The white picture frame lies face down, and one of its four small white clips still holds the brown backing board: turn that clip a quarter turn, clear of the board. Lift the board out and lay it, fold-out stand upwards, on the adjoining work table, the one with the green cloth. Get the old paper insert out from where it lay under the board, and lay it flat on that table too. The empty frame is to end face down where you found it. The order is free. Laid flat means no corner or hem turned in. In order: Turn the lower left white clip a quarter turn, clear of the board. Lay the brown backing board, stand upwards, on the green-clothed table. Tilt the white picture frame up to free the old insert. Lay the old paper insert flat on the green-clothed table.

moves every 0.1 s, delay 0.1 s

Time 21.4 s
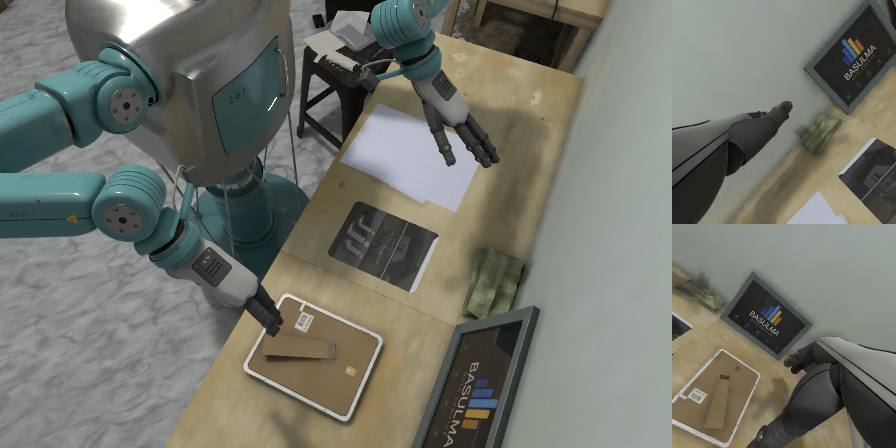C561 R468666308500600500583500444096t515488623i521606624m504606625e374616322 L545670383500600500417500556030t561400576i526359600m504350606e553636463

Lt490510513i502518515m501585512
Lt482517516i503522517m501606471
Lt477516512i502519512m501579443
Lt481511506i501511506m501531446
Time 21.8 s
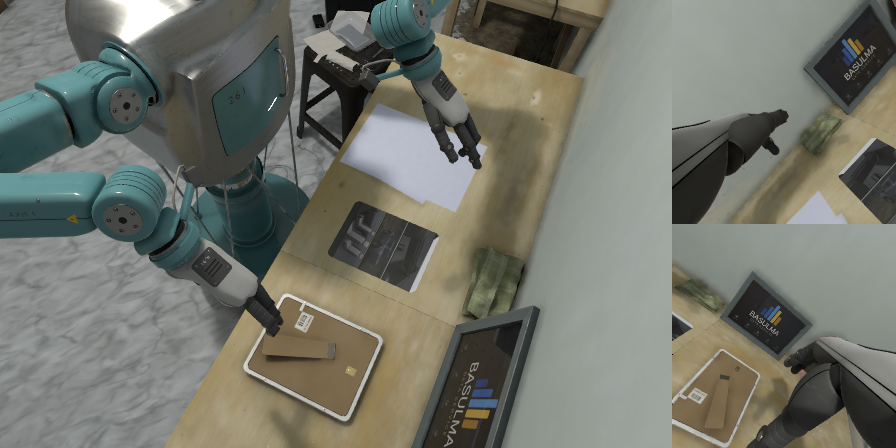C561 R468666308500600500583500444096t515488623i521606624m504606625e374616322 L545670383500600500417500556000t547411591i529377615m505448605e553636463

Lt490504500i500510505
Lt497504500m500499493
Lt500504501m500500497
Rt507504501i500503499m500501500
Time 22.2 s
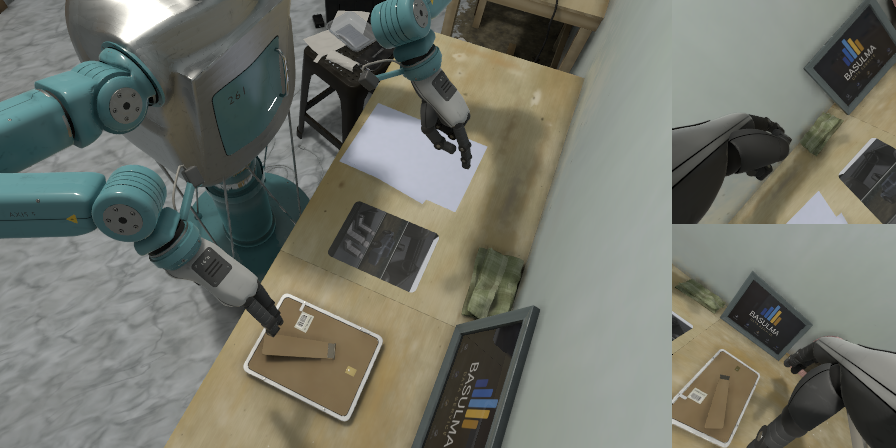C561 R468666308500600500583500444096t515488623i521606624m504606625e374616322 L545670383500600500417500556000t533419593i529389621m505460565e553636463

Rt537527501i501509496m500509499 Lt501502501
Rt558557487i503525486m500522495 Lt499501500
Rt552583467i505531479m500539482
Rt514590452i505531475m500536479
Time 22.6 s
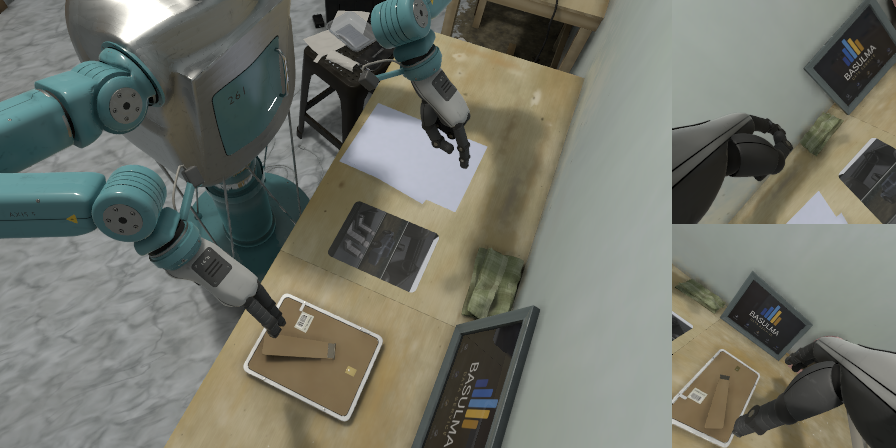C561 R468666308500600500583500444077t572536614i524626613m504628620e374616322 L545670383500600500417500556000t533422595i529390622m506460564e553636463

Rt488566462m500524483
Ri501504496m500508493
Rt487511495i500499501m501499501
Rt493499505i501489511m501468519
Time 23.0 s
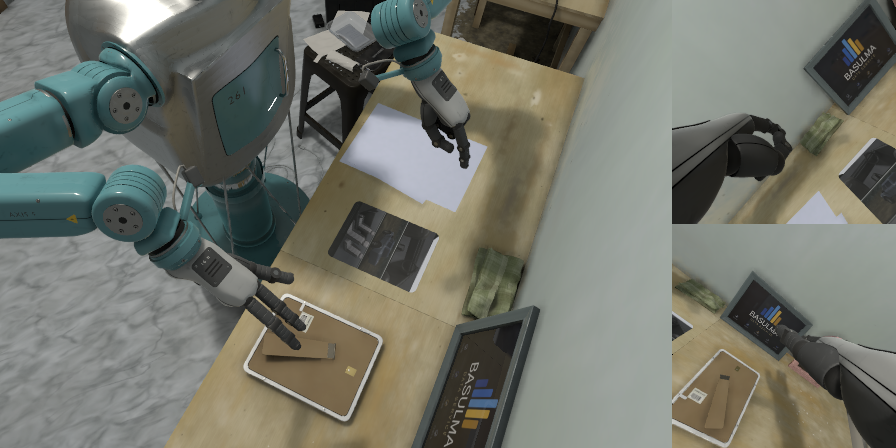C561 R468666308500600500583500444031t561600577i527642600m504650605e374616322 L545670383500600500417500556000t532422594i529390622m506460564e553636463

Rt491490512i502484513m501414513
Rt484483515i503479515m501394471
Rt477481513i502481511m501422442
Rt481487507i501486506
